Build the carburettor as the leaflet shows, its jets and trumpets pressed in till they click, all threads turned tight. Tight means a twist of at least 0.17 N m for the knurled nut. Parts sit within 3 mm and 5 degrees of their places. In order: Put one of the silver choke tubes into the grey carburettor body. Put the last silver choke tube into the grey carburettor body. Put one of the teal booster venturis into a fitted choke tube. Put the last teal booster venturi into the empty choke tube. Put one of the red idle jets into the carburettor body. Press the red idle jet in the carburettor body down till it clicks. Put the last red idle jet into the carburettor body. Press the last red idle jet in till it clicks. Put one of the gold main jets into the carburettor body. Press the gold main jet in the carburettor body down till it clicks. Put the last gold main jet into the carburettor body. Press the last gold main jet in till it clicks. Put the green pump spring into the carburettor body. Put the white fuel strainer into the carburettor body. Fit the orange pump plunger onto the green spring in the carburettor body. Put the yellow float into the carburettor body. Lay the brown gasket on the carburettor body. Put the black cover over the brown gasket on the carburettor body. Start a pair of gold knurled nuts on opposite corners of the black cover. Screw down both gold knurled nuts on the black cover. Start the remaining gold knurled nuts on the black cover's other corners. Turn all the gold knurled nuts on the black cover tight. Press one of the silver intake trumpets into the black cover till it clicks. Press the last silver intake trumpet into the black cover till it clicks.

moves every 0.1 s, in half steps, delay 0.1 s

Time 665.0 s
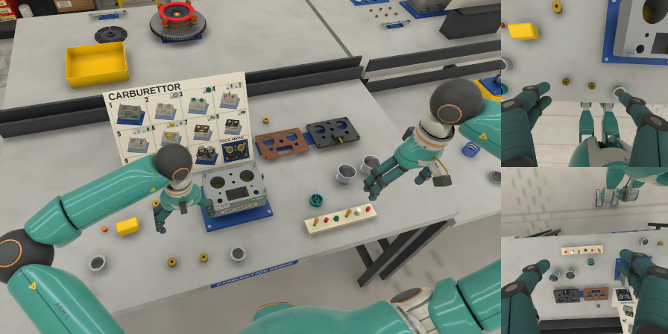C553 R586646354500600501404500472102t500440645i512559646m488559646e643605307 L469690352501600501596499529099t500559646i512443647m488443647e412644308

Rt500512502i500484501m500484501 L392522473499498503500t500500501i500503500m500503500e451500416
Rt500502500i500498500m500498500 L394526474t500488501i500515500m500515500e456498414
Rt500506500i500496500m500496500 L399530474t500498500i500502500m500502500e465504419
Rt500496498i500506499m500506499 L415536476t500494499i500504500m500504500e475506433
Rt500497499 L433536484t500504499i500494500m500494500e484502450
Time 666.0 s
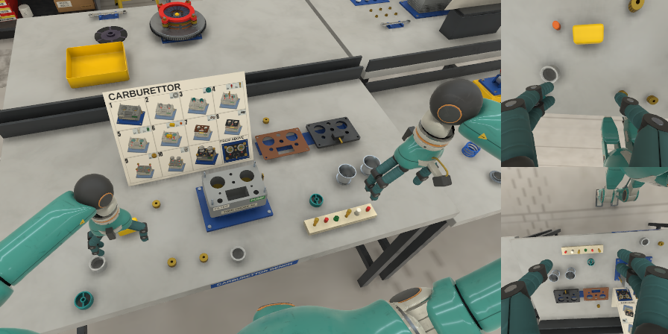C553 R586646354500600501404500472096t500443646i512556647m488556647e642606307 L431704343500600500596500530091t500554646i512447647m488447647e396646277

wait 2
R502498499
R503498497501500502500
R503496497502500504500e511504495
R504496494502500506500e513506495
R506496493502500506500e516510496 L500502500
R506496493502500506500
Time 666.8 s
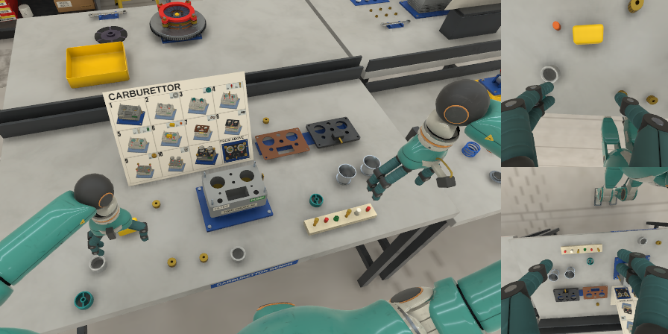C553 R587645353497600502404497472096t500443646i512556647m488556647e645608306 L431704343500600500596500530091t500554646i512447647m488447647e396646277

R505494491503498507500
R504494490503498507500
R504494488504498509500e519524499
R504494488504496509500e520526501
R502494488504496509500e519528505
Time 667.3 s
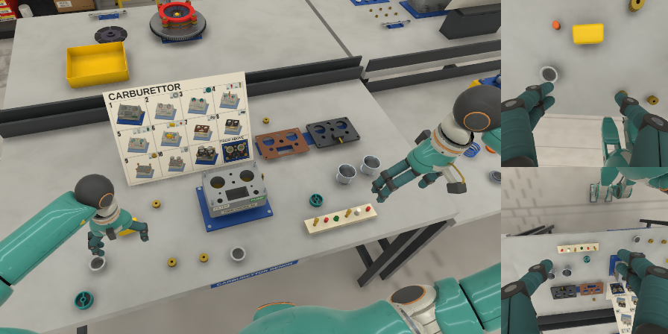C553 R588643351490599505405492470096t500443646i512556647m488556647e650613307 L432705343500600500596500530091t500554646i512447647m488447647e396646277

R499496487504494509500
R497496486504492509500
R497496486504492509500
R494496485506490509500e512532523
R489494485505488507500e508530529
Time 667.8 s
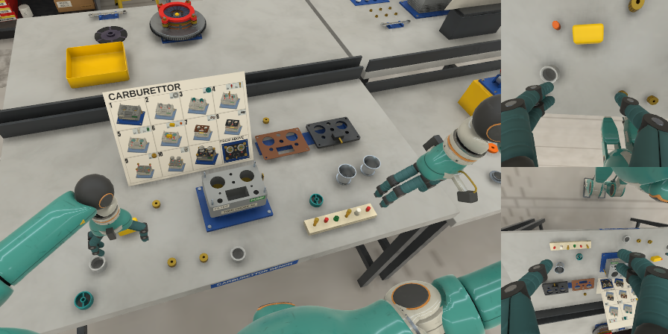C553 R587642347480598508408484464096t500443646i512556647m488556647e655622309 L432704343500600500596500530091t500554646i512447647m488447647e396646277

R488494486507488506500e503526533
R485496485507486506500e501524534
R482494483508486503500e496520538
R480492482509484501500
R480492482511484500500
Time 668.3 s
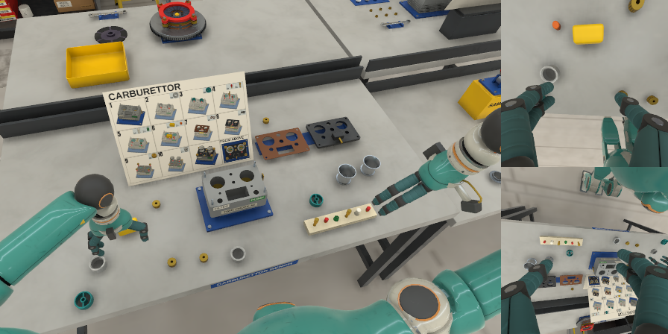C553 R583640343473596511414482452096t500443646i512556647m488556647e656629318 L432704343500600500596500530091t500554646i512447647m488447647e396646277

R477492481511484500500e483502537
R472492485512482497500e475496545
R455498501509476494500e458488562
R432512523501470493500e443492582
R413528542495466493500e431494584
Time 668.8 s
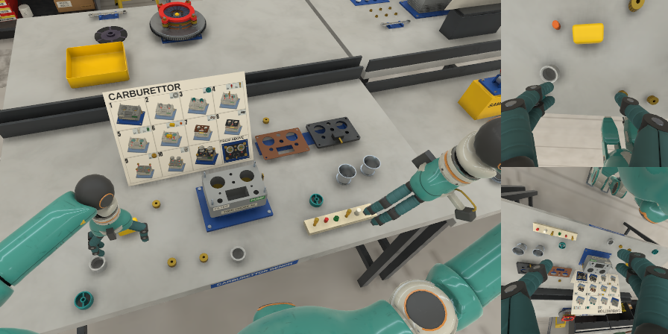C553 R575638339473595516424489436096t500443646i512556647m488556647e649629332 L432704343500600500596500530091t500554646i512447647m488447647e396646277

R407544547493468492500e427504581
R409550541493470492500e424506572
R410556533494472491500e424508563
R413560525496472491500e423508555
R419564518498472490500e422508547
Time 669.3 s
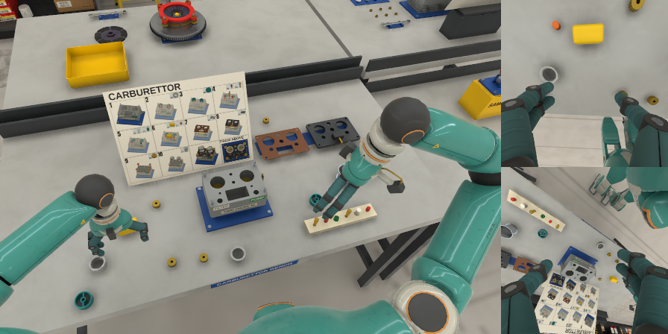C553 R551651350478598503446490417096t500443646i512556647m488556647e628629354 L432704343500600500596500530091t500554646i512447647m488447647e396646277

R423564512500474489500e426510541
R431564505501476491500e427508532
R437562500501478491500e433512527
R445560497503478490500e436510522
R453556495503480490500e440510518
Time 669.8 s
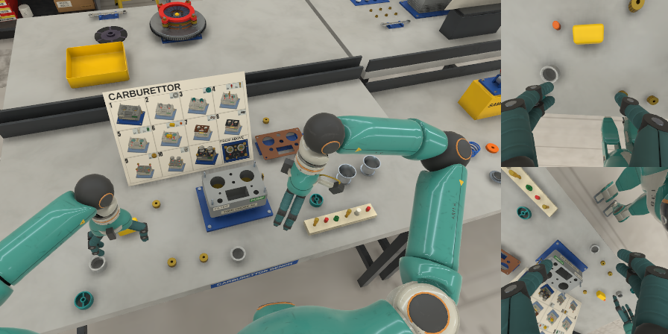C553 R530669353489599497467494406096t500443646i512556647m488556647e607632365 L431704343500600500596500530091t500554646i512447647m488447647e396645277

R458548493503482492500e449508512
R465544493504484494500e452508509
R471538492502486495500e459506506
R480532493502488495500e467508505
R485524495503492497500e477504503
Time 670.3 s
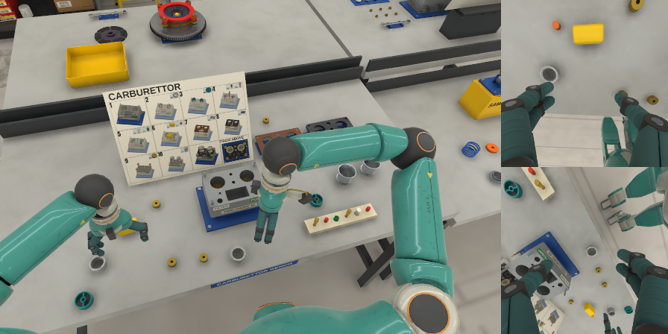C553 R520682351498600499483498401096t500443646i512556647m488556647e592634368 L432704343500600500596500530091t500554646i512447647m488447647e396646277

R490518496501494497500
R495510498
R498502501
hold
hold
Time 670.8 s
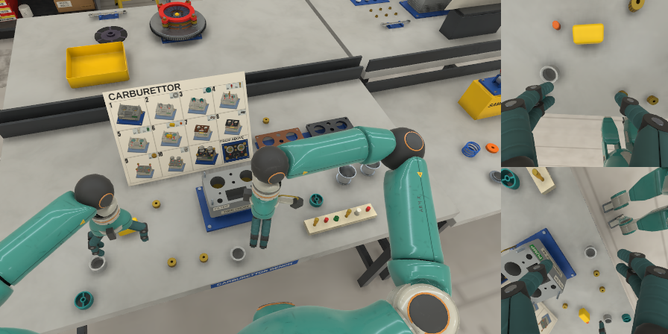C553 R517686351500600500488500401096t500443646i512556647m488556647e588635369 L432704343500600500596500530091t500554646i512447647m488447647e396646277

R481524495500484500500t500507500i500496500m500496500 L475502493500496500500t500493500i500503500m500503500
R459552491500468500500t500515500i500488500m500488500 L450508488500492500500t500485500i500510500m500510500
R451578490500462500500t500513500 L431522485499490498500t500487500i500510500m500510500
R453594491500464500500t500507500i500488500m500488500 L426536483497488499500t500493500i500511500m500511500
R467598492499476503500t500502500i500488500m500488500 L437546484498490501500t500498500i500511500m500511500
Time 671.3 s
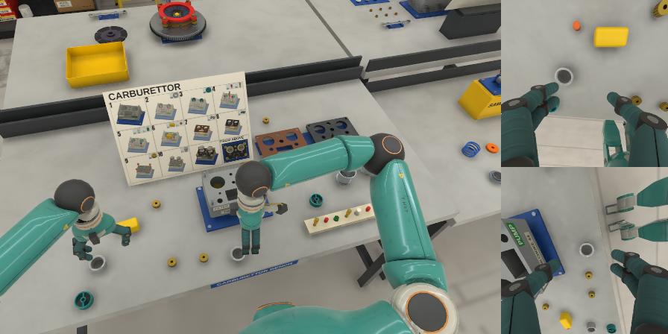C553 R509700349501600500511500401072t500456646i512546647m488546647e581642370 L420708341501600500593499536069t500542646i512456647m488455647e394645271

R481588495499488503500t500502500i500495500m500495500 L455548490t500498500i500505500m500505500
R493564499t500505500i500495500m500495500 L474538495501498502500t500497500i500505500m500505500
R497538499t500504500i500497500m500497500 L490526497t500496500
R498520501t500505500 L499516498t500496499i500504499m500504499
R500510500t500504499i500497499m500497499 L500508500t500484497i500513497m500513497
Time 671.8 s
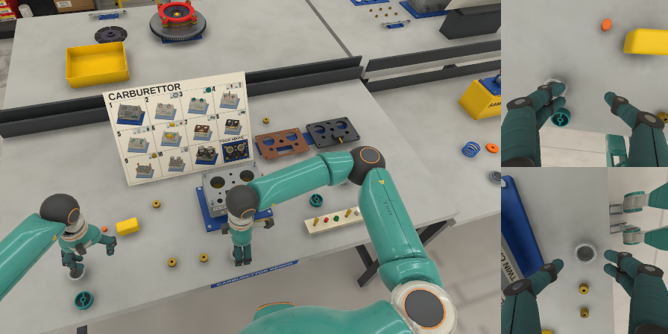C553 R505718348500600500519500402059t500460646i512536647m488536647e575654371 L411718339500600499592500539057t500538646i512464647m488464647e394647267

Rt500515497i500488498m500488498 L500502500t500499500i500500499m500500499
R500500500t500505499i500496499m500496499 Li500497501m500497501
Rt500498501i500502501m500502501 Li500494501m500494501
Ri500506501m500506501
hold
